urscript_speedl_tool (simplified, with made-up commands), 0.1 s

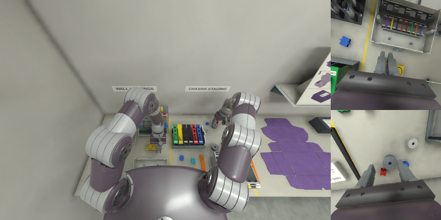R 406 784 489, 1 100 -1, -100 1 0, 64. L -43 760 272, 1 90 -43, -100 -1 -3, 9. Base. Head 0 52. Camera 846, 0 78 62, 100 0 0

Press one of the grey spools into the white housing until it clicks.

right: speedl(in_tool([-0.006, 0.021, 0.017, 0.00, 0.00, -0.35]), a=5)
right: rq_move(81)
left: speedl(in_tool([0.000, 0.000, 0.000, 0.00, 0.00, 0.00]), a=5)
left: rq_move(229)
set_base([0.000, 0.000, 0.00])
set_head([0.00, 0.00])
